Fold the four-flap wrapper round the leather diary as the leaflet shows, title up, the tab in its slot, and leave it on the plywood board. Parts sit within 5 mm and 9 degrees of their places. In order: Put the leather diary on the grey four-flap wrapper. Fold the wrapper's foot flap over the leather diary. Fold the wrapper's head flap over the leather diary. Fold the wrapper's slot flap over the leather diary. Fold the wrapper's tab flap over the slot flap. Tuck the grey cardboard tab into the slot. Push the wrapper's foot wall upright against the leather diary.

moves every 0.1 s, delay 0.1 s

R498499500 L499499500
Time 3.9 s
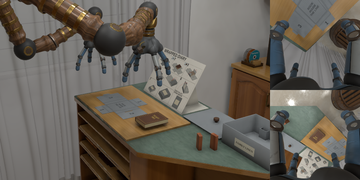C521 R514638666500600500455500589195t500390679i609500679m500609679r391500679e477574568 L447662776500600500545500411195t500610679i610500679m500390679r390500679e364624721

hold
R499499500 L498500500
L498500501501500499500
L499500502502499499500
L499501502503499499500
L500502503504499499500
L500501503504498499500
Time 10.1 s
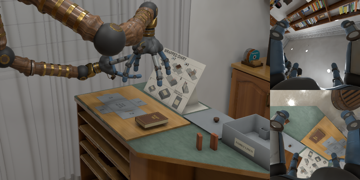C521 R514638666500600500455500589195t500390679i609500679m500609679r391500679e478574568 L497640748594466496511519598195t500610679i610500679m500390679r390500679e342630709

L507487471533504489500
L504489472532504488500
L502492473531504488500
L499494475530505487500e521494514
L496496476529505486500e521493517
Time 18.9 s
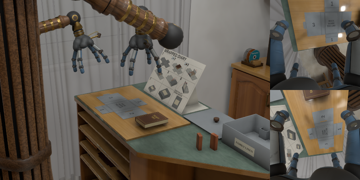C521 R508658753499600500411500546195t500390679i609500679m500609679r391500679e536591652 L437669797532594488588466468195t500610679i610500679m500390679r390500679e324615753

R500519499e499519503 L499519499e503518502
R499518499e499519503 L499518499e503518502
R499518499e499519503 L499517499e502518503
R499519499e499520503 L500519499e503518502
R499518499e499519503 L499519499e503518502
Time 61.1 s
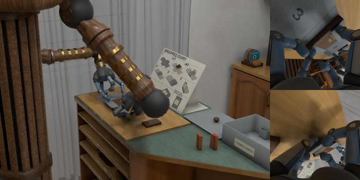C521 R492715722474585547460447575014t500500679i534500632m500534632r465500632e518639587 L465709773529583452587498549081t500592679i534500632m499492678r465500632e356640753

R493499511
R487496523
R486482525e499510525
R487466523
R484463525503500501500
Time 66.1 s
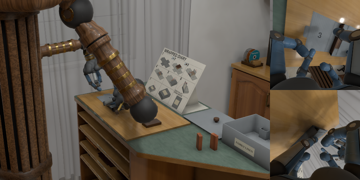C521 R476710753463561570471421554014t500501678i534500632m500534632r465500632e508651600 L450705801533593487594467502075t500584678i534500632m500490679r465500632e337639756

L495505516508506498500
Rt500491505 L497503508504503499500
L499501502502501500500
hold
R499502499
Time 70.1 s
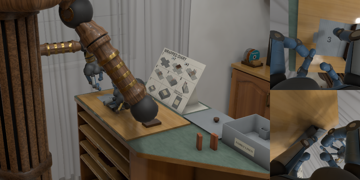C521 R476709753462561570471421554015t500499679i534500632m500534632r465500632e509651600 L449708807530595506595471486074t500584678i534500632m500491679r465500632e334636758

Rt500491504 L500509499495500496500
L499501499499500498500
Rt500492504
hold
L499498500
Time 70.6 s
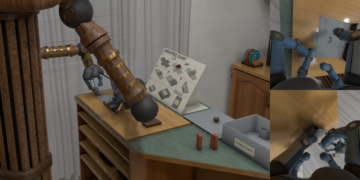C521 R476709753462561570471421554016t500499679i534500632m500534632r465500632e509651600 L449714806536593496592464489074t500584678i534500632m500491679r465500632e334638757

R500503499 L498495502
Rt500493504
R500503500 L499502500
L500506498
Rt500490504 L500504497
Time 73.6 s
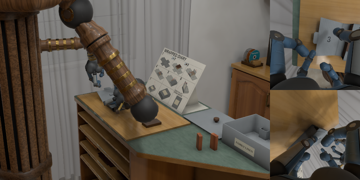C521 R476709753463561570471421554016t500499680i534500632m500534632r465500632e509651600 L450702805523596518596480482077t500584678i534500632m497487679r465500632e334630763

L498529503484500491500
L499522500488500493500
L499509499495500496500
Rt500491503 L499501499
hold
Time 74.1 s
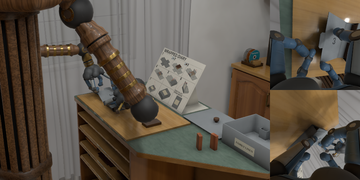C521 R476709753462561570471421554016t500499680i534500632m500534632r465500632e509651600 L450714806536593496593464489075t500584678i534500632m499490679r465500632e333635760

Rt500492503
hold
Rt500495503 L501500494498498497500
Rt500496502 L505500486495495491500
Rt500493504 L506499482493492488500
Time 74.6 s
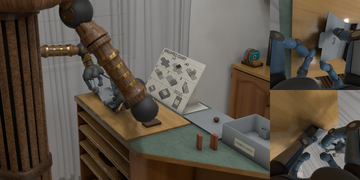C521 R476709753462561570471421554016t500499678i534500632m500534632r465500632e509651601 L450714805538593495592462490075t500584678i534500632m499490679r465500632e333636759

Rt500494504 L506497484491490489500
L506491487490489491500
L505481490489488494500
L505474491489487496500
L505472490489488497500e499506493
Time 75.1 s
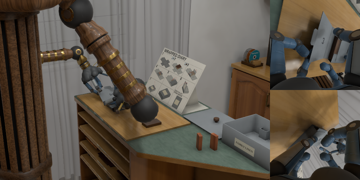C521 R476709753463561570471421554015t500499679i534500632m500534632r465500632e509651601 L454710798555583489583447516075t500584678i534500632m499490679r465500632e327644750

L505474486489489496500
L506477484489489495500
Rt500494503 L506481481489489494500m501501499
L506484478489490494500
L509487471490491494500m500501499
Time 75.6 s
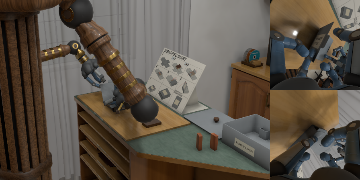C521 R476709753462561570471421554015t500500679i534500632m500534632r465500632e509651601 L458696790564575486572447545075t500584678i534500632m500490679r465500632e325650743

L513490461492493493500m499500499
L506497473494494492500m498499500
L488506506496495492500m497498501
L479521523498497493500m497497503
Rt500495502 L483537519m498498502
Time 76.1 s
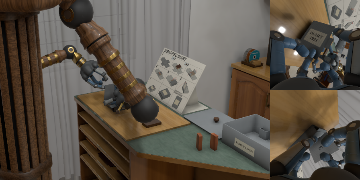C521 R477709753462561570471421554015t500499679i534500632m500534632r465500632e509651601 L460693779575564487557446562074t500584678i534500632m499491678r465500632e323660727

L491542508500500498500m500499502
L497536502m502501500
L500526497501499501500m503502499
L501517494502499502500
Rt500495503 L502509493503500501500m501501499
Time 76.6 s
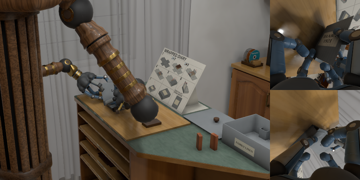C521 R476709753462561570471421554015t500500678i534500632m500534632r465500632e509651601 L456712784578561487554444563075t500584678i534500632m500490680r465500632e324662723

L504503492504501501500m499500499
L506500490505503501500
Rt500496502 L506497489507505501500
L506495489510506501500m499499501
L508493489511508501500m498497502
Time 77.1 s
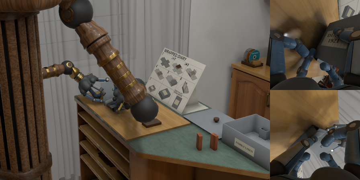C521 R476709753462561570471421554014t500500679i534500632m500534632r465500632e509651601 L458714780576564490558440555073t500584678i534500632m501492678r465500632e325663720

L509492490512511501500m496496503
L509492495513513501500m494497502
L507494498511512502500m493498501
L505497499508510502500m494502499
L504498500506508501500m495505497
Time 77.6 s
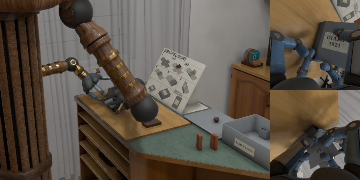C521 R477709753463561570471421554014t500500679i534500632m500534632r465500632e509651601 L463711777572568490568432527078t500584678i534500632m499487681r465500632e325660727

L504499500506507500500m496506496
L504499499506507500500m498506496
L503499499506508501500m500507495
L503498500506508501500m501506496
L503499501506507501500m502505498
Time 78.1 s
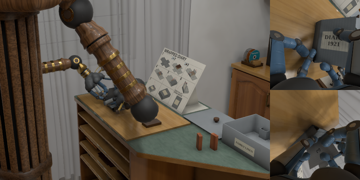C521 R477709753463561570471421554014t500500679i534500632m500534632r465500632e509651601 L465711777569572488572431507073t500584678i534500632m499491678r465500632e326656734

L502499501505505500500m501501501
L501499499502503500500m501498503
Lm500493504
Lm498489505
Lm497488505
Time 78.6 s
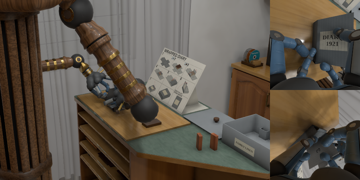C521 R477709753463561570471421554014t500500679i534500632m500534632r465500632e509651601 L466711778567573487573432496072t500584678i534500632m502493678r465500632e327653738

Lm498497501
Lm500504498
Rt500496502 Lm501508496
L500499500502503497500m501512494
L502500501504508493500m500512493
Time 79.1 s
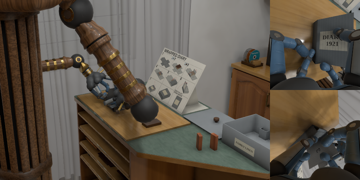C521 R477709753463561570471421554014t500500678i534500632m500534632r465500632e509651601 L466711778567573487573432497077t500584678i534500632m500488680r465500632e327654738

L503500501505511496500m499510494
L505499502505511503500m497504497
L507498502504510510500m496496502
R499500499 L508498501504509514500m495488507
R499499499 L508499500505507516500m496486507e530475529
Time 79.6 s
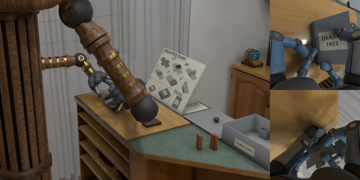C521 R477709753463561570471421554014t500500678i534500632m500534632r465500632e509651601 L468711779563575480572434478067t500584678i534500632m500497674r465500632e331648746

R498498499t500497502 L507499499506505517500m497485507
R499497498 L505498499507502517500t500502501m501490504
R500497497 L503498498507501517500t500505501m503502500
R502497494 L501499498506500514500t500505501m503508497
R504498490t500499501 L500499499504500508500t500505501m502509496
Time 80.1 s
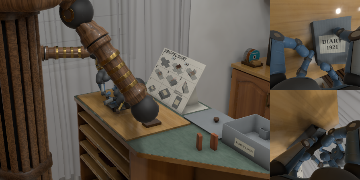C521 R477709752463561570471421554016t500499680i534500632m500534631r465500632e509651600 L471711779535593485586462466086t500587679i534500632m498481683r465500632e347634760

R505496487498500499500 Lt500502500
R506493485493500496500t500502499 L499499499501500501500t500498500
R509489490490500495500t500501499 L499499499500500501500t500494499
R514485500489500494500t500501499 L499499499500500501500t500491498
R519486510488500493500t500501499 Lt500491497
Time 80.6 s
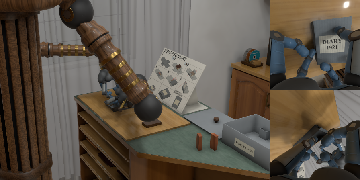C521 R481706746466569564468427560015t500499680i534500632m500534631r465500632e513647597 L471711779527596489589470465079t500588679i534500632m500489679r465500632e351631762

R520490518487500493500 L499500500t500495498
R514494516490500495500 Lt500501500
R506496508 Lt500504502
Lt500503502
Lt500502502
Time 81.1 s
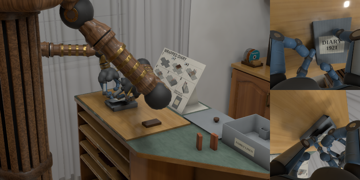C521 R490702752472582550462443572015t500500679i534500632m500534631r465500632e522642612 L471711779527596489589471465074t500583678i534500632m500489679r465500632e351631762

Lt500502502
Lt500504502
Lt500506501
R498500500 Lt500506499
Lt500503497
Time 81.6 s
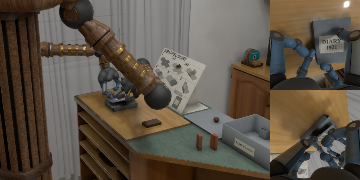C521 R490702752472582551461442572015t500500679i534500632m500534631r465500632e522642612 L471711779527596489589471465079t500588681i534500632m500489679r465500632e351631762

Lt500499496
Lt500495497m500501499
Lt500494500m500502499
R498500500 L499499499500500501500t500496502m500503499
R498505499500500499500 L500499499501500502500
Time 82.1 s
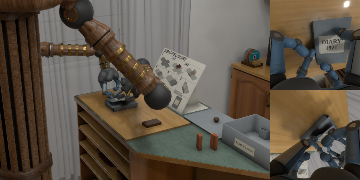C521 R490702752473582551461442572014t500500679i534500632m500534631r465500632e522642612 L471711779527596489589471465077t500586677i534500632m500490679r465500632e351631762

R498510498 L501499498501501502500t500499502m499503499
R499512498t500501500 L501499498501501503500m499504498
R499511499 L501499498502500504500m498505498
R498509499 L500500498502500504500t500500499m498505497
R499507498t500501500 L500500499501500503500t500500499m497506497
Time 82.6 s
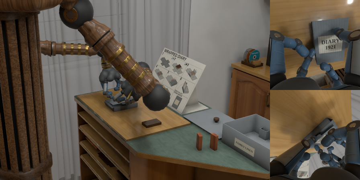C521 R490707751473582551461443572015t500499680i534500632m500534631r465500632e520644612 L472711778521597491590477463075t500585680i534500632m501490679r465500632e355629763

R499506498t500499500 Lm497505496
R499505499t500501499 L499499499501500501500
R499504499 L499499499m499503497
R499503499 Lm500502499
R498501500t500499500 L499498499499500499500m501501501
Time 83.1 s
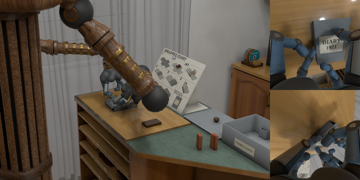C521 R490711751473582551461443572013t500501678i534500632m500534631r465500632e519644611 L472712778518598493591481463073t500585679i534500632m499492677r465500632e357628763

R498499501 L499498499499500498500m501501501
R497497502 L498499500499500497500m501501501
R497496502t500499501 L498499500499500496500
R497495502 L498499500499500496500m500501500
R497495502 L498500500498500496500m499501499
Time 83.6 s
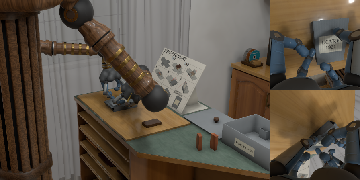C521 R490710751473582551461443572015t500499679i534500632m500534631r465500632e519644612 L472711778522597491590476463075t500585679i534500632m501490680r465500632e355629763

R497496503 L498500500498500496500m497500499
R497496503 L498499499499500496500m496497500
R497497503
R497499502 Lm496498499
R498500501t500501499 L499499499500500502500m498501498
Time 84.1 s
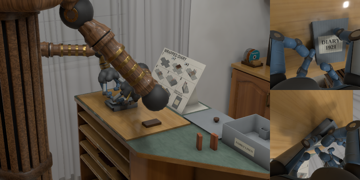C521 R489708753473582551461443572015t500499679i534500632m500534631r465500632e520644614 L472711779528595489588470464077t500585679i534500632m499488680r465500632e351631762

R498500501 L500499499501500504500m500504498
L500499499502500505500m502507498
R498500500 L500499499502500504500m503507499
R498500501 L499499499502500503500m503506499
Rt500501500 L499500499501500502500t500502500m502507498
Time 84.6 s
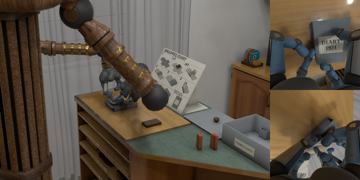C521 R489709754473582551461443572015t500500679i534500632m500534631r465500632e519645614 L472711778522597491590476463075t500585679i534500632m501490679r465500632e355629763

R498499501 Lt500503501m500506497
R498499500 L499500499500500501500t500505501m497504497
R499498498 Lt500506501m495499499
R500498497 L500500498501500502500m493494501
R501497496 L500500498502500504500
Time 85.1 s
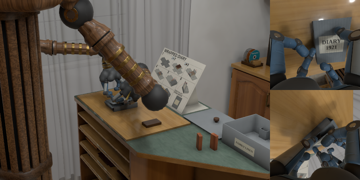C521 R489709754473582551461443572015t500499679i534500632m500534631r465500632e519645614 L472711779520598491590478463077t500590680i534500632m501493678r465500632e356628763

R501497495 L501500498502500505500
R502497494 L500500498502500505500t500491498m503502500
R502497494 L500500498502500504500t500488497m506506499
R502497494 L499499499502500503500t500489497m508507498
R501496495 L498499500501500501500t500492498m506509497
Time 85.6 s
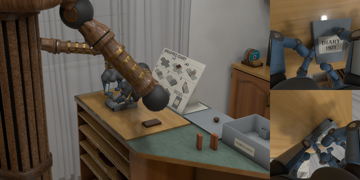C521 R490707751473582551461443572014t500500679i534500632m500534631r465500632e520644612 L472711778513599494592486463077t500585678i534500632m501488680r465500632e361626764

R502494493 L497500501499500497500t500498501m501507496
R504491490 L495500503497500493500t500500503m495502498
R506487487 L493499505495500489500t500503502m490494501
R506485486 L494498505495500487500t500505501m490493501
R502490491 L496498503497500491500m497494502e485512493
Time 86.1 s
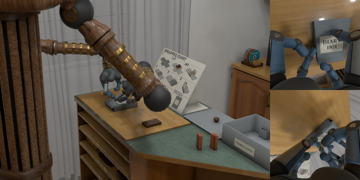C521 R493704746473582551461443572014t500500679i534500632m500534631r465500632e521642607 L471712779521597491590477463066t500580679i534500632m500495677r465500632e355628763

R500496497 Lm502498501
Lm504500501
hold
R501500501 L497499499
R508500506500495499500 L488495497500498499500
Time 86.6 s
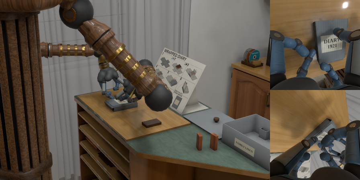C521 R494701744473582551461443572014t500500679i534500632m500534631r465500632e522641605 L471711780529595488588469464075t500584679i534500632m499490679r465500632e350632761

R517501514499490499500 L479491494500496499500
R523503523499486499500 L473488490499495499500
R525505530499483499500 L471487485499494499500
R522506535499482499500 L476490476499494499500
R515506538499482499500 L484494468499494499500
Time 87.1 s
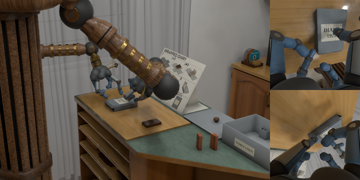C521 R503703754464583543446444563014t500500679i534500632m500534631r465500632e531632620 L460706776531594490590467471075t500584679i534500632m500490679r465500632e336636759

R506507539499483498500 L495499465499495499500e492517483
R499508538499484498500 L505503466499495499500
R494507533499486498500 L510505470499495499500
R493507526500488498500 L510506476500496499500
R493511514500493499500 L508511487
